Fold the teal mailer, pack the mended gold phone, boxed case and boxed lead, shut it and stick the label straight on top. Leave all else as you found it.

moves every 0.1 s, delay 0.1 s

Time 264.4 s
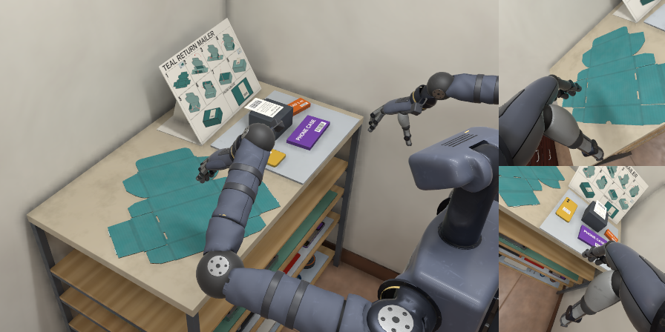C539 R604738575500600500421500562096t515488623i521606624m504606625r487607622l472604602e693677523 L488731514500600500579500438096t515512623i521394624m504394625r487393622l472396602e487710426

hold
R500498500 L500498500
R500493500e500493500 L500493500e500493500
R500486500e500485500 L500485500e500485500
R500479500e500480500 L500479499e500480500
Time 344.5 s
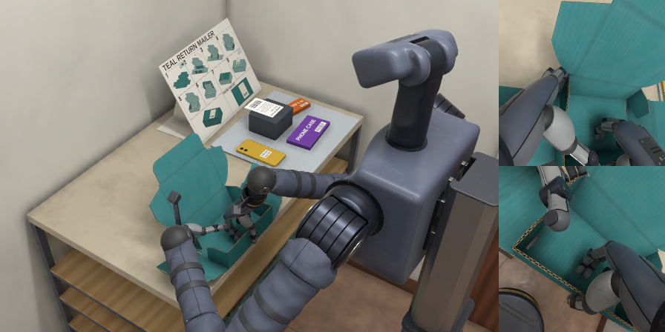C539 R498783518524596484419529550035t515516625i522565623m506567623r490541565l479539558e578756540 L474770511560549564580457458096t515536607i521368605m505368607r488369604l469375583e492744394

L515519494515495523500i501506504m498503502
L509519497513498520500m498503502l500501501
L504516500509500515500l500499500
L501511502505500508500l500501501
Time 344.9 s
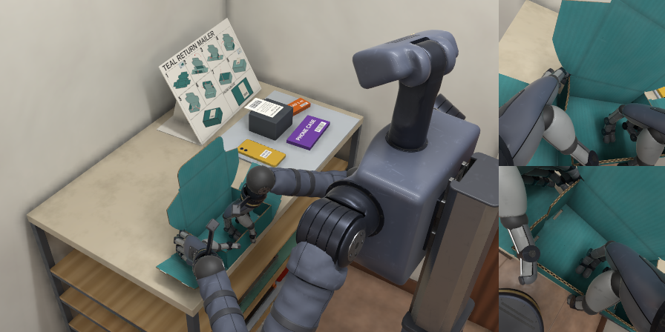C539 R498783518524596484419529550035t515516625i522566623m506567623r490541565l479539558e578755541 L477775509542550576590491457096t521537606i520370607m503371609r488369604l469375584e506748387

R498505502 L500510502502500504500t494500500i502504504l500499500
R498502502e496496506 L500510502501500503500t493500500i502504503m501500500
R499495502e494492512 Lt491499500m501498499
R501488501e492490515 Lt489499501i502503502
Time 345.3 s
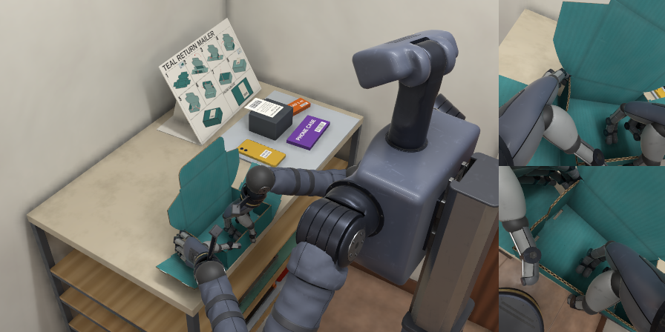C539 R498782518525596484419530550038t515517625i523571625m506570625r490541565l479539558e577754544 L477776509541550576589494456096t526538605i521372608m504371609r488369604l469375583e505748386

R502472500499498498500e486481524 Lt487498501l500500501
R503453500499494498500i500499500r500500501l500500501e477467536 Lt485498501i502502502l500499500
R505445507499487501500i500490500m500496500e482458548 Lt486498501
R509451515499479505500i500489500e499463548 Lt485497501i501503502
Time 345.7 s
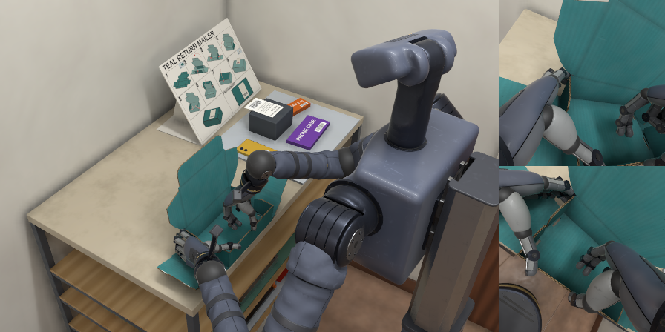C539 R500765519527595486414530542036t515521625i524573626m506570625r490540566l479539559e570741558 L477776510541550577590494456096t522538605i522370607m504370608r488369604l469375584e506748387

R514463525500470511500i500495500m500495500e526474546 Lt484497501
R519474535501462517500t500504500m500499500e552485544 Lt483497501
R521483542500458521500t500509498i500498499m500498499r500500499l500500499e571491538 Lt482496501i500503502
R520490545498459521500t500506500i500498500m500499500r500499500l501500500e577489530 Lt481496502l499498498
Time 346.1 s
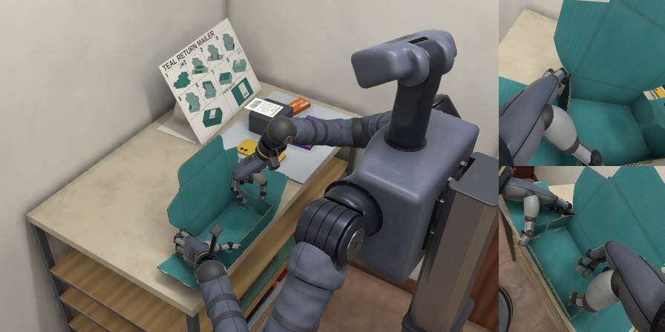C539 R505754531512599496401513501029t515523625i524568625m506567625r490541566l479539559e581734573 L477776510541549577590493456096t521538605i522370607m504370608r488369604l470376584e506748387

R518494545495463520500t500502500i500498500e572484522
R516498543493468518500r500500501l500500501e560484514 Lt481496502i500503502l500499499
R514501542491471517500t500502500i500498500m500499500e543489507 Lt481496501
R513505543490473516500t500501500i501500500e528497500
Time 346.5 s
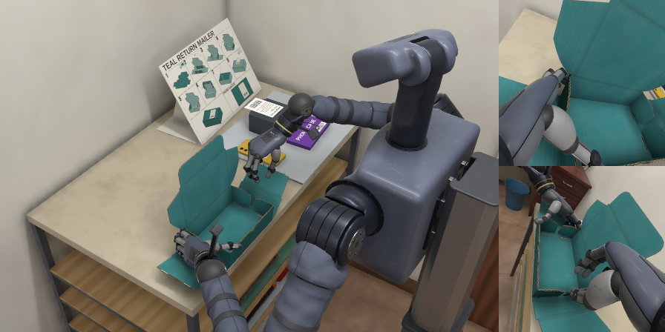C539 R512751548488599489415484450023t515527624i524565625m506565625r490540566l479539560e610729583 L477775510541549577590493456096t520537606i521370607m504370608r488369604l469374582e506748387

R514509546487475516500i500501500e513512491
R516512547485476517500i500501500e498520487 Lt481495502
R517518543483480518500m500501500
R518526539480486517500 Li500504502
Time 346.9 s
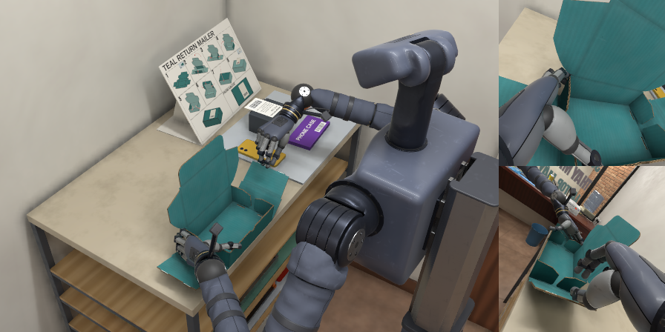C539 R518754567472588463445453431022t515528624i524565625m506565625r490540566l478539560e616732580 L477775510541549576590492456096t520537605i521370607m504370608r488369604l469374583e506749387

R515532528481491514500
R507534512486495509500
R500528500493498504500 Li500503503
R498515497498499501500
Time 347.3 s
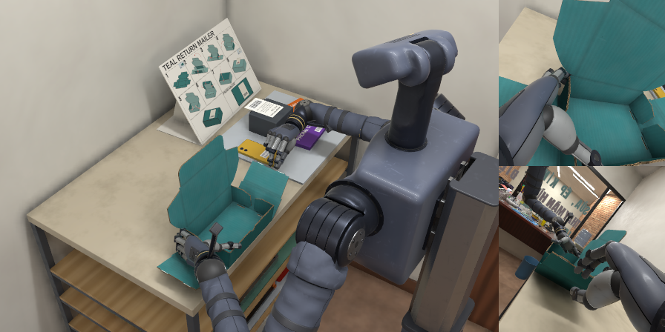C539 R523767576461570439463428441022t515528624i524565625m506566625r490540566l478539560e607739575 L477775510542550576590492456096t520537605i521370607m504370608r488369604l469374583e506748387

Lt481494503
hold
hold
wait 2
R498502501
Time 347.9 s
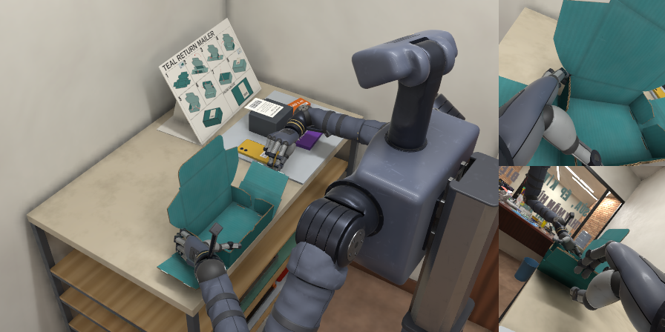C539 R523768575462570439464428441022t515528624i524565625m506566625r490540566l478539560e607740574 L477775510542549576590492456096t520537606i521370607m504370608r488369604l469374583e506749387

hold
R498501501 Li500504503
Lt481494503
hold
Lt486494504i500504502m500502502r500502503l501502503
L500511501501501504500t493494504i500504503m500502501r500506506l502506507
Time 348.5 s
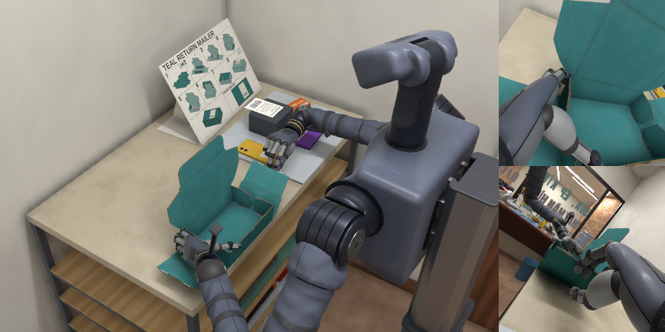C539 R522769575462570439464428441022t515528624i524565625m506566625r490540566l478539560e606740574 L477775510542549576590492456096t520537606i521370607m504370608r488369604l469375583e506749387

R499500499 L501511502501503504500t494490507i500507504m500503501
R498495486500502499500 L501510502501503504500t494481512i500512507m500505502
R496488471501505499500 L501509502501503504500t494471516i500517509m500508503
R488483461 Lt493471516i500515508
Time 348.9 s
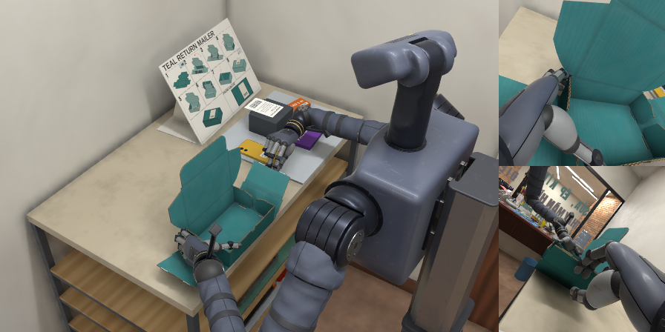C539 R522767573462570440462429441022t515528624i524565625m506565625r490540566l478539560e609740574 L477776510544549575588493454096t524537606i520373608m504373610r488375610l471380589e503747386

R479481460501502500500e504505494 L501510500500501503500t492474513i500512506m500505502r500502501l500501501
R473486462502501499500m501500501e495503497 Lt491479511i500510505r500502502
R473493465504500497500e490502499 Lt490482509i500508505r500503502l500502502
R476503468510500493500 Lt488488506i500506504m500503502r500502502
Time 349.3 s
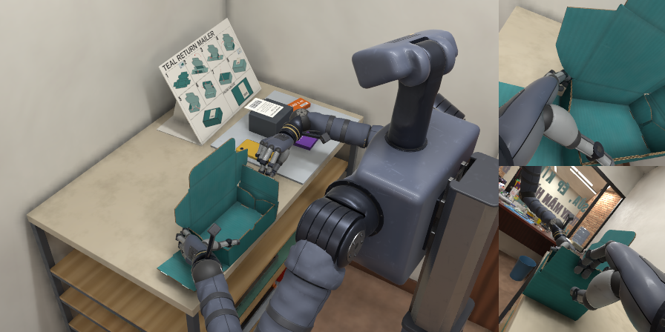C539 R515761556460572443459431440022t515528624i524565625m506565625r490540566l478539560e613743571 L478775510545549574587493451096t529524615i521380613m504377612r488377611l471381590e501745386

R480511472515500490500 Lt487495503i500502502m500500501r500502502l501502502
R488510483511500492500 Lt486500500i500500501m500499500
Lt486503499i500499500m500498500
Lt486503499i500500499m500498500
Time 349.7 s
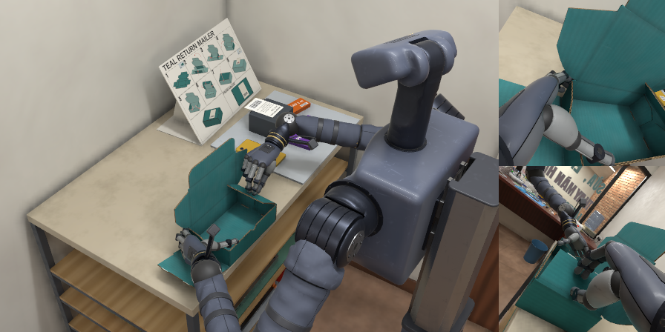C539 R507764545470585456452447430021t515528624i524565625m507563625r490540566l478539560e607742572 L477776510545549575587493452096t529525615i521378613m504378613r488379613l472383592e501746386

Rm500503501 Lt486502499i500500499
Lt487501499m500499500
Lt487501499i500500501
Lt487500499i500500501m500499499
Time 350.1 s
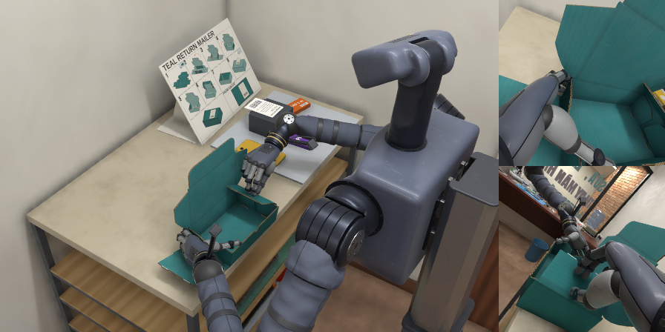C539 R507764545470585456452447430022t515528624i524565625m507565625r490540566l478539560e607742572 L478776511544549575588494452096t528532611i521376611m504375613r488379613l472383593e502747387

Rm500503501 L499507499
R498501500 Lt488499500
hold
R499503499503501498500m499502501
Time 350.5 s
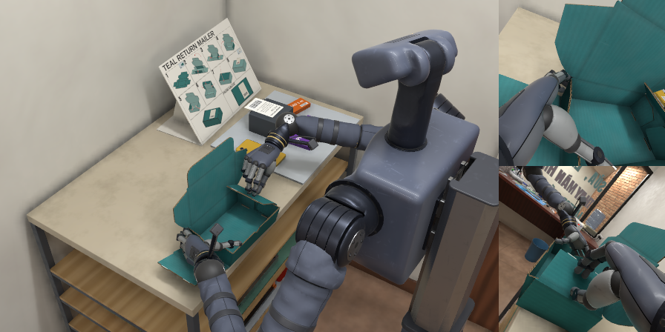C539 R507764545470585456452447430022t515528624i524565625m507565625r490540566l478539560e607742572 L478776511543550575588494453096t527532610i521374611m504374612r488379613l472383593e503747387

R501507499510502493500
R503510499514503489500 L500506499499503500500t492500500i500501500r500500499l500499499
R504512499516503488500 L502502501496505496500t492501499i500499499m500498499r500497497l499496496
R503512498515502488500m500499500 L503500502495506495500t492504496i500498497m500496497r500494495l498493492
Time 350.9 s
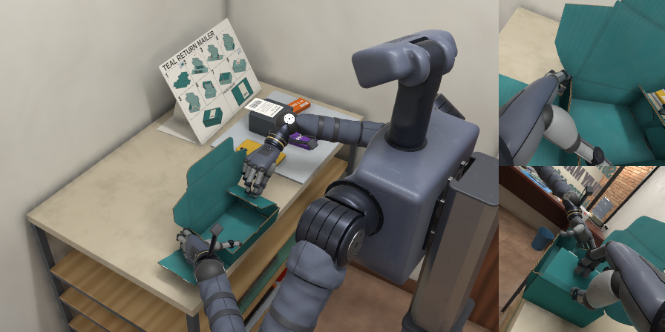C539 R508766545476592468446460426023t515528624i524565625m506568626r490540566l478539560e607739575 L478776511544550574588493452096t526532611i521374610m504374612r488378613l472383592e503747387

R502513498513501489500m501497499 L503501502497504497500t493505496i500498498m500496497r500496497l498493492
R501512499510501492500 L503503501500502500500t494504495i500500499r500496496l499496496
R501510499m501497499 L503505501502501503500t494503496r500496496l499497496
Rt501505499i499498500m500496499r500500499l500500499 L501507501503501504500t493503496i501502501l500499498
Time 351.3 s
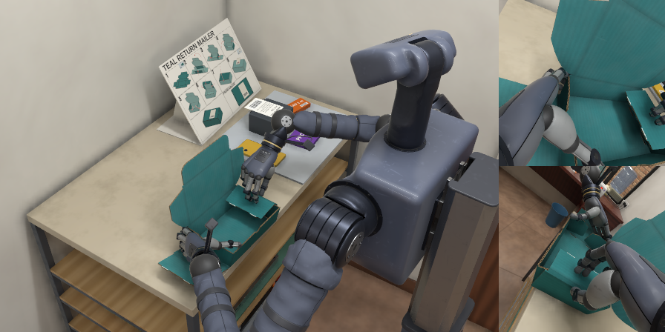C539 R509769545489598487440483422024t515528624i524566625m506569626r490540566l478539560e604736578 L479775511550551571585487449096t519535608i520369606m504370609r488373608l470376584e498745388

Rt501508498i499497499m500496499r500500497l501500497 L500508502503501505500l500499499
L500509501502501505500t491501499i503503503
Ri500497499r500500497l501500497 Lt489500499
Rr500500497 Lt488500500
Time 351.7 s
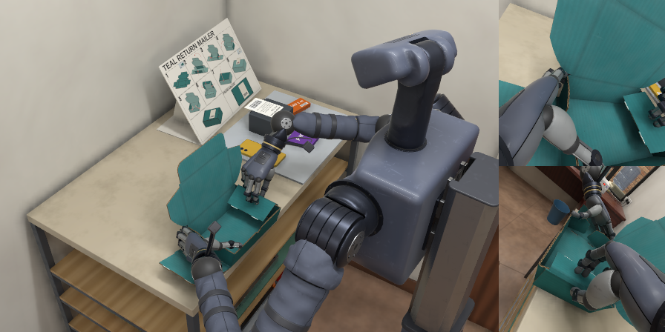C539 R509770545489599488440484422022t515529624i523565625m507567625r490540564l479539557e604736578 L479776512547550573586493449096t522538604i519369605m504369608r488369605l469375584e499745388

Rl500501498 Lt487499500i504504503
Rr500501498 Lt486499501
L502506500500501500500t485499501i504504504
L503502500497501497500t485498501
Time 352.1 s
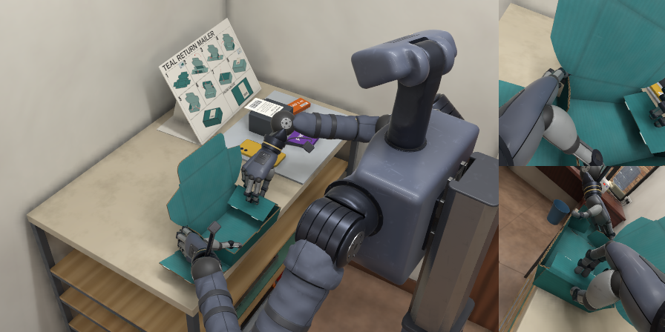C539 R509770545489599488440484422022t515529624i524565625m507567625r490541561l479540555e604736578 L478776512547550572586492449096t522538605i521369606m504369608r488369605l469375583e499745388

L504500499496502496500t481497500e493494500
L507501497498502498500t484498499i502505504e495494496
L508503496501502502500t489500498i502506504
L507507497505502507500t493501497
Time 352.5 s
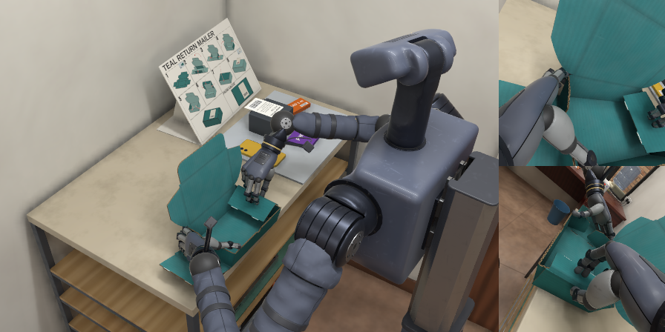C539 R509770545490599487440484422022t516529624i524564625m507567625r490541561l479540555e604736578 L480775511550550570585485450096t511534608i521368606m504369608r488369605l469375583e498744387

L505510499506502509500t494502497i503507505
L504513500t492502497
L503514501
R498504502500500499500
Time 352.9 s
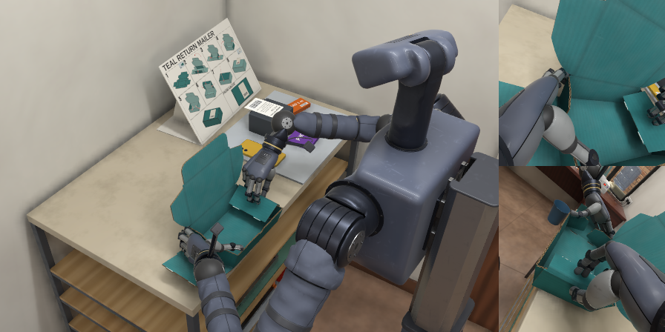C539 R510770545490599488440484422021t517529624i524563625m507567625r490541561l479540555e604735578 L480775510547550573586493449096t518536606i521370607m504369608r488369605l469375583e500744386

Rt498506499 Lt487501498
hold
hold
hold
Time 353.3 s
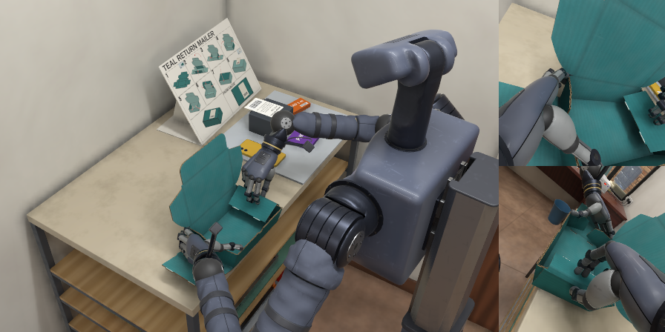C539 R509770545490599488440484422021t516529624i524563625m507567625r490541561l479540555e604735578 L479775510547550572586492449096t519536606i521371607m504369608r488369605l469375583e499744386

Rt498506498i500499500r500501499 L504511500t493500500i501503501m500501500r500505505l501504505
Rl500501499 L503511499t495495503i500504502m500503501r500506506l502505506
Rt497506498 L502510499t495495504i500503502
R499503500 L502509498t494496503
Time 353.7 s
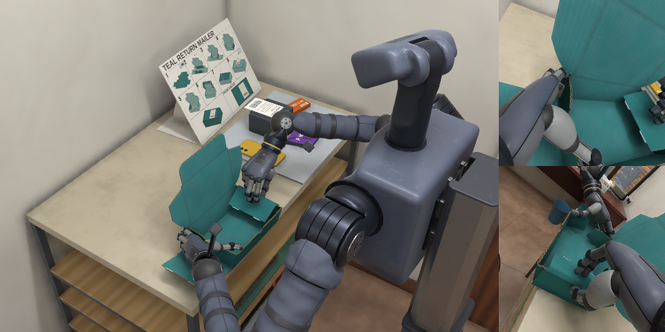C539 R509770545490599488440484422021t516529624i524564625m507567625r490542560l479541554e604735578 L479776510548550572585492449096t522535607i520372607m504371609r488374610l471379588e499744386

Lr500501500
Rt498506499
hold
hold
R501501500498499501500
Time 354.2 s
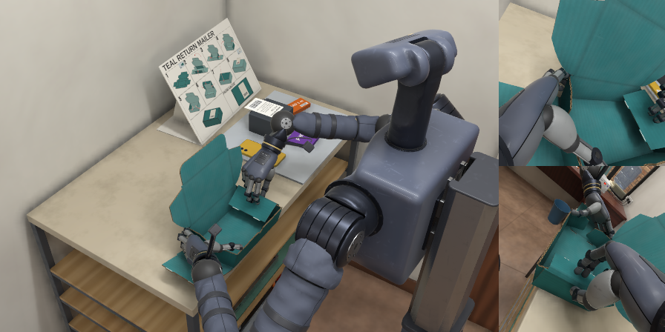C539 R509770545490599488440484422021t516529624i524564625m507567625r490542560l478541554e604735578 L479776510548550572585493448096t523535608i520371607m504372609r488376610l471380589e498743385

R502499500496498503500
R503497500495498504500
R503496500495498503500
Rr499500499
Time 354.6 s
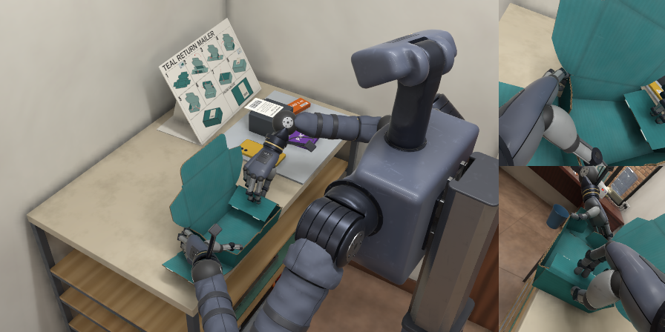C539 R510769545487598482442478421020t514530624i524563625m507566625r490542560l478541554e606736577 L479776510548550572585493448096t523535608i521371607m504372609r488376610l471380589e498743385

R500499500i500498500l500500499
Rt500504499i500499500
Rt500503500m500499500l501500500
Rt501502500i500501500r500500501l501499501
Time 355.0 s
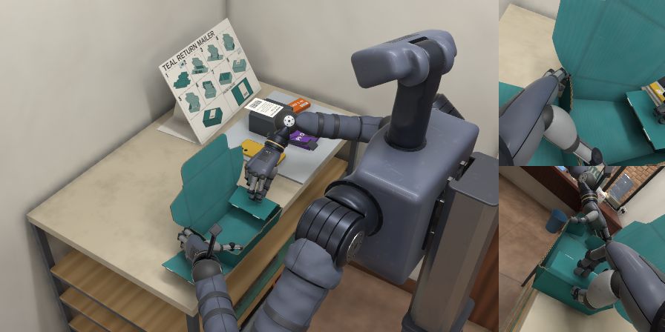C539 R511769545486597481443476421019t514530624i524562625m507565625r490542559l478541553e606736577 L480776510548550572585493448096t523535608i521371608m504372609r488376610l471380589e498743385

Rt501501500r500499502l501499502
Rr500499503l500499502
Rt501501500m500501500l500499502
R500506499504500497500i500501500r500500502l500500502
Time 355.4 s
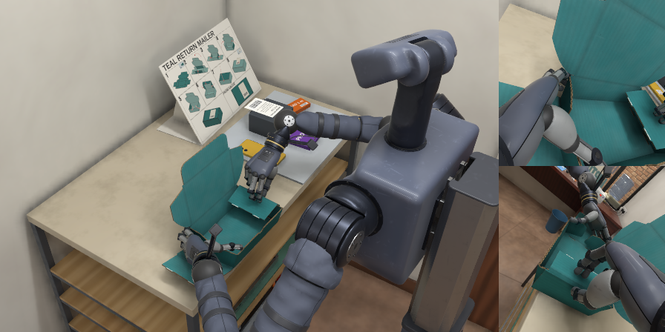C539 R511768545486597481443476421020t514529624i524563625m507565625r490541561l479540555e606736577 L480776510548550572585493448096t523535608i521371608m504372609r488376610l471380589e498743385

R500512498510501492500r500500502
R499516498513501490500t501507498i500497499m500497499 L499510501
R499518498513500491500 L497510502
R501519500510500492500 L496510503
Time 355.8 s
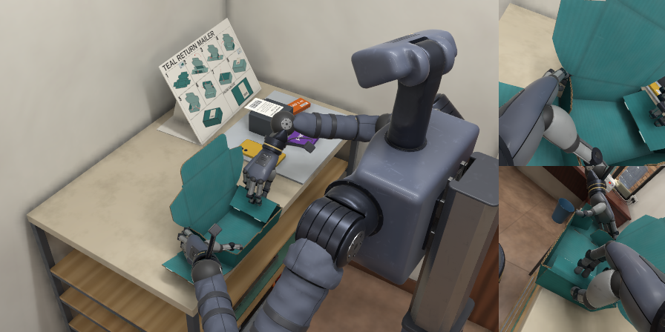C539 R511771545494599492441490420021t514529624i524564625m507566624r490541563l478540557e603735578 L479776510548550572585493448096t523535608i520372608m504372609r488376610l471380589e497743386

R502521501507500493500i499498500r500500499 L495510504
R503523502505500494500m500499501 L495510504
R504525503505500494500
R504524505
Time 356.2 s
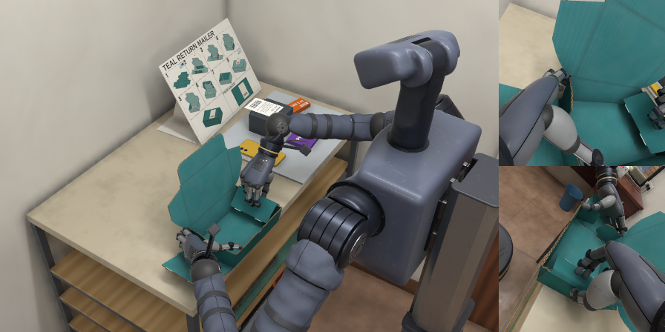C539 R510772544500600502440502420022t514526624i523563624m506563622r490541563l478540557e598734578 L478776511548550572585493448096t524537606i520373609m504372609r488376610l471380589e497743387

R505521506503499495500 Lt491494504
R505519506
R505517506
R506517507500500498500
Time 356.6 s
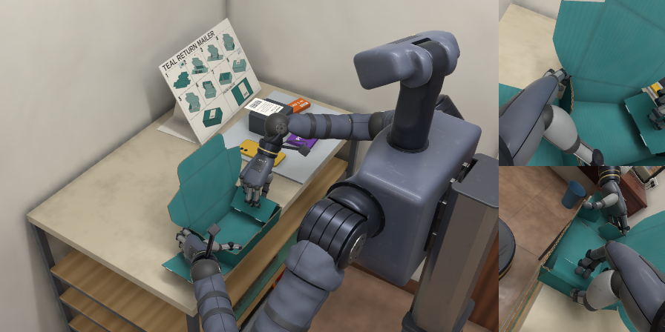C539 R510772544501600504441504419022t514526624i523564624m506564622r490541563l478540557e597733579 L478776511548550572585493448096t524537606i520373609m504372609r488376610l471380589e497744387

R506517507497500500500
R506517507495500502500
R506517507495500502500
R505517507495499502500
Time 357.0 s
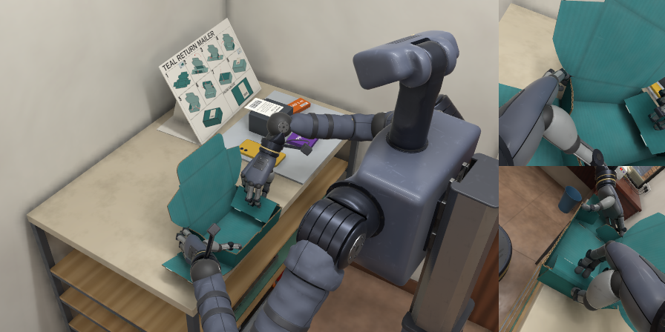C539 R511772544497600499441497420022t514529624i523565625m506565623r490541563l478540557e600734579 L478776511548550572585493448096t524537606i520373609m504372609r488376610l471380589e497744387

R505516506494499501500
R505516506494500501500
R505516506494500502500
R505515505494500502500
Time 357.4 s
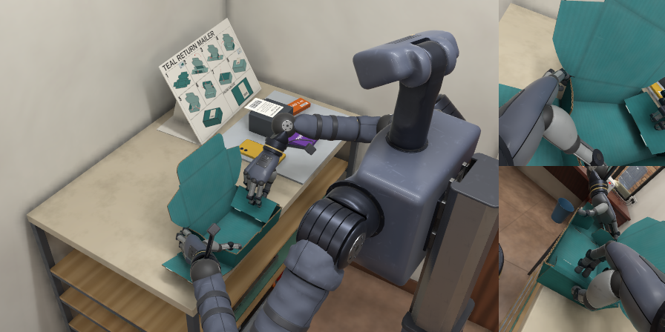C539 R511772545489599488442484420021t514531623i523566625m506567623r490541563l478540557e606736577 L478776511548550572585493448096t524537606i520373609m504372609r488376610l471380589e497744387

R504515505495500502500
R503514504497499501500
R503513504
R503513503500500498500
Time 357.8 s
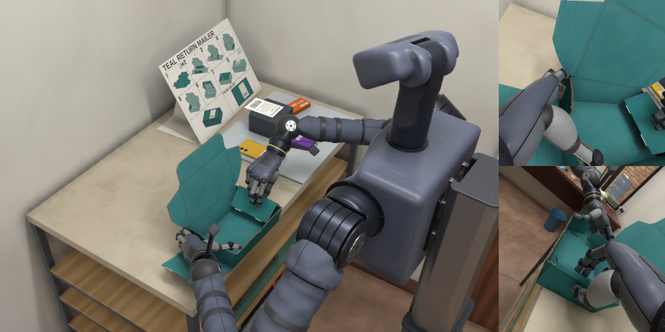C539 R511773545484597481443475422021t514532623i523568626m507569625r490541563l478540557e608738576 L478776511548550572585493448096t524537606i520373609m504372609r488376610l471380589e497744387

hold
R502512503
R501504502500499498500 L498509502
R501492500498500499500 L499508501
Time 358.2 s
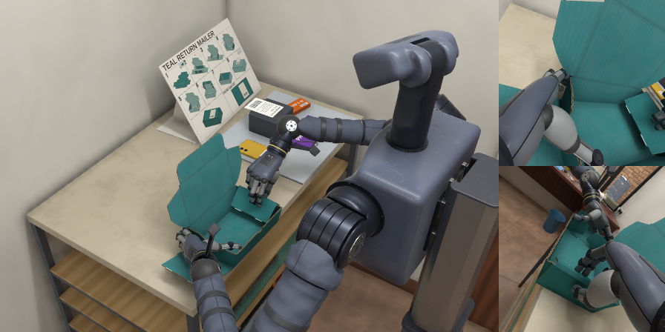C539 R512773546483597480443474422021t514532623i523568626m507569625r490541563l478540557e609738576 L478776511548550572585493448096t524537606i520373609m504372609r488376610l471380589e497744387

R501484500493500503500l501500499 L501508499
R501482502488500509500i500497500m500498500 L503507497i500501501
R502485503485500512500i500498500r500500499 L503506497i500501501
R502487503484500512500m500499500r500501498l500500499 L502505497
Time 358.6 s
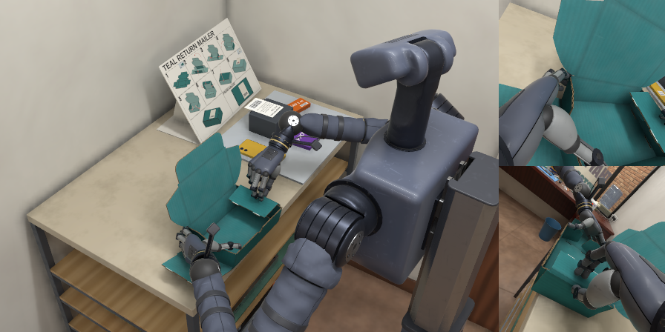C539 R512766546476592468446460426014t515534623i523562625m507564625r490541562l479540556e613739575 L479776510548550572585493448096t524536607i521372608m504372609r488376610l471380589e497743386

R501491503489500508500t500493502i501503501m500502501r500500502l500499503e506504495 L500505498
Rt500491502r500501503l500499503 L499506498i500503502r500501501l500501501
Rt499491502 Lt493495503m500501501
Rt499494501r500500502l500500501 Lt493494504i500504502
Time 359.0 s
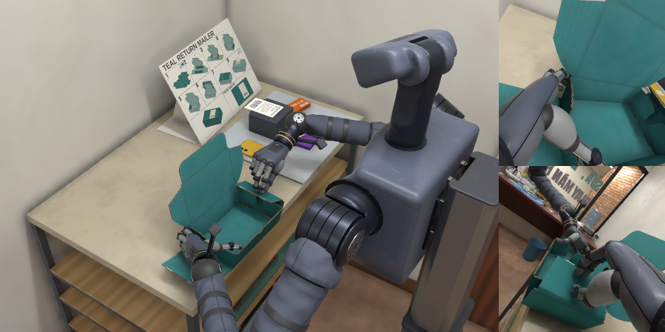C539 R512763546468584457450446432020t516530624i524564626m507565626r490541564l479539559e614740574 L479775510548550572585493448096t522535608i521372608m504372609r488376611l471380590e498743385

Lt493494504i500504502m500501501
R499500500 L499500500500500500500t493493505i500504503m500501501
Rr500499501 Lt493492505i500504503m500502501
Lt495491505i500505503m500502501r500501501l500501501
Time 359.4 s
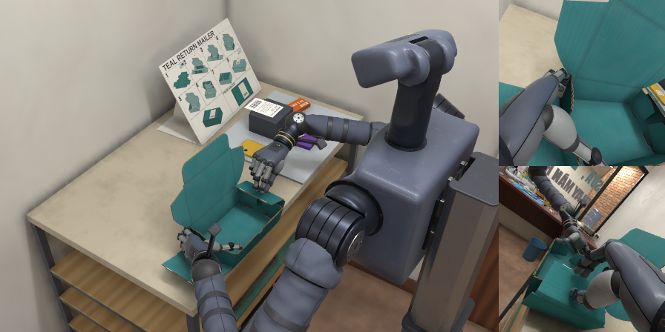C539 R512762546468584457450446432024t515526625i524565626m507566626r490541566l478539559e614740574 L479775510549550572585492448096t519531611i521374610m504374611r488377611l471381590e497742385

Rt499499500 Lt498494504i500505503m500502502r500502501
Rt499500500 Lt499501500i500501501m500500501
Rt499501500 Lr500501501l500501501
R501502500 L501504499500500501500i501500501m500500501r500501501l500501501
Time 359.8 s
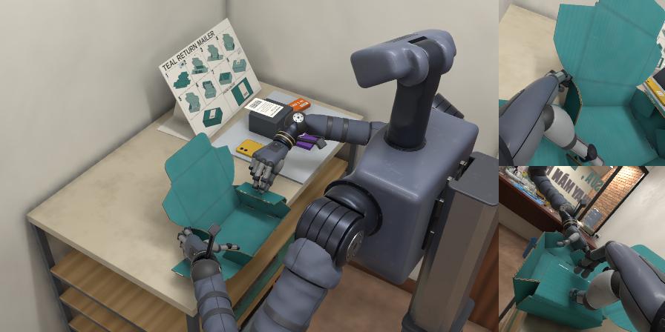C539 R512762546468584457450446432024t515526625i524565626m507566626r490540566l478539559e614740574 L479775510548550572585493448096t515525615i520377612m504375612r488378612l471382591e498743385

R501502499499500500500t499502500 L501506497501500502500t500501500m500501501l500501501
R501502499 L501505497501500502500i501502501r500501501l500501501
Lt500499501i501503502m500502501r500502501l500502501
Lt500498501i501503502l500502502
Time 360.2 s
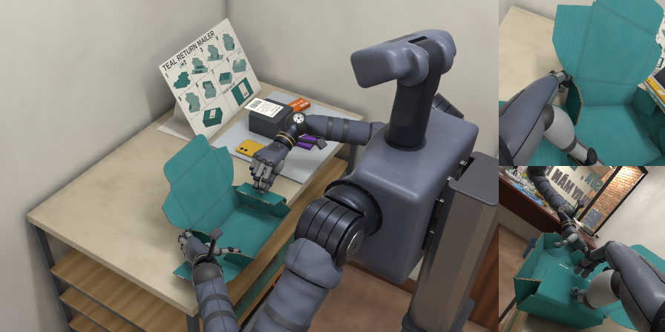C539 R513763546468584456450446433021t514529625i524565626m507566626r490540566l478539559e615740574 L479777509547550573586495448096t515527614i520376612m504376613r488379613l471383592e499743384

Rt500499500 Li501503502m500502501r500502501
L501500500499501499500t500498501i501503502m500502501r500502501l500501501
L503492501492500488500t500501500i501501501m500500501r500499500l500500499
L505482503482500473500t500505497i501497499m500497498r500494496l499495495
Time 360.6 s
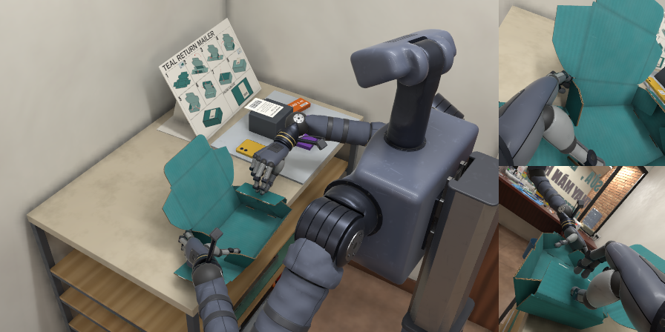C539 R513763546468584456450446433021t515529624i524565626m507566626r490540566l478539559e615740574 L479777509548550572585492448096t515525615i520378613m504378615r488382614l472385594e498742385

L499478507476501465500t500508495i501495496m500494496r500491493l498492492
L490479509473502463500t500507494i501496497m500495496r500492493l499494494
L484483511475503466500i501497497l499496496
R500500500t500496500i500502500m500501500 L482488511479503471500
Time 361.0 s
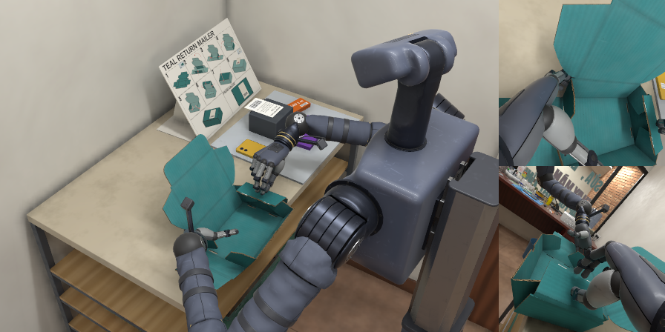C539 R513763546468584456450446433021t515529624i524565626m507566626r490540566l478539559e615740573 L478768511572541555566436461096t515533610i521373610m504373611r488373607l470378587e483739400

R501492501t500486500i500511500m500510500 L486493509485503478500t500501499i500499499
R502482502t500475499i500519500m500518500 L490496506490503486500
R505479497505508495500t501467498i500524500m500524500e512483513 L495498503495502494500i500501501
R509482489511517488500t500481499e522472520
